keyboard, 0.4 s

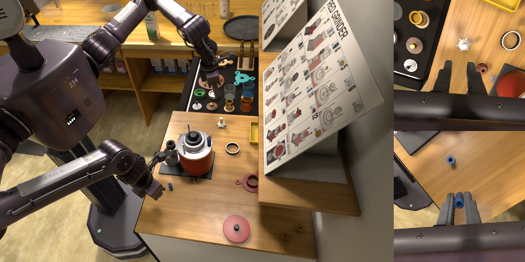R -194 759 383, 13 98 16, 77 0 -64, 14. L 32 660 774, 17 99 1, 9 -1 -100, 23. Base. Camera 856, -6 76 65, 100 7 0

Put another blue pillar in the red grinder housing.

R> d39 r67 w51 x14 L> d1 w1
